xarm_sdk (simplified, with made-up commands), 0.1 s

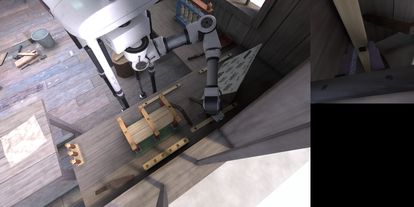R 714 149 151, 20 31 -93, -97 21 -14, 23. Base. Camera 733 -271 956, -36 25 -90, 66 75 -6
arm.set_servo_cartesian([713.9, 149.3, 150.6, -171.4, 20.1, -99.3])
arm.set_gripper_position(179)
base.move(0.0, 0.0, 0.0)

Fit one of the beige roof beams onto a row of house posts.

arm.set_servo_cartesian([691.4, 103.9, 174.5, -173.0, 20.1, -99.6])
arm.set_gripper_position(0)
base.move(0.1, 0.0, 0.0)
